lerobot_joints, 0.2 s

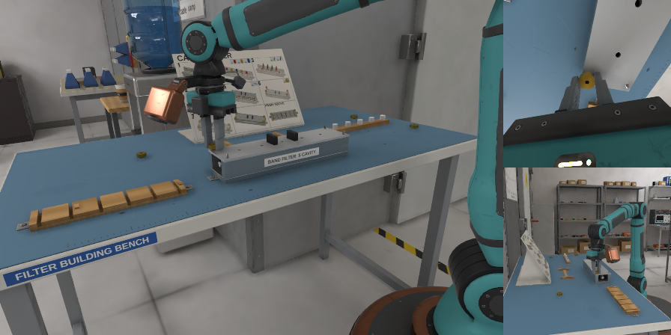R joints -62 2 104 0 73 -73, 346 538 73, 0 0 -100, -70 -71 0, 25. Camera -412 554 295, 93 -13 -36, -15 -99 -4
{"j1.pos": -62.1, "j2.pos": 2.2, "j3.pos": 104.5, "j4.pos": 0.1, "j5.pos": 73.3, "j6.pos": -73.1, "grip.pos": 23}

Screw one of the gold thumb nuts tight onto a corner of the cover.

{"j1.pos": -62.1, "j2.pos": 2.2, "j3.pos": 104.4, "j4.pos": 0.2, "j5.pos": 73.4, "j6.pos": -41.2, "grip.pos": 0}
